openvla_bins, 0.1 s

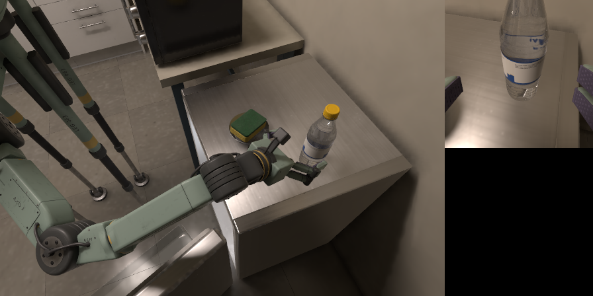R 185 3 622, 74 -21 64, 59 65 -47, 120. Camera 1491, -6 -56 -83

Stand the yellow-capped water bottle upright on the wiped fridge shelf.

138 125 134 128 128 129 204
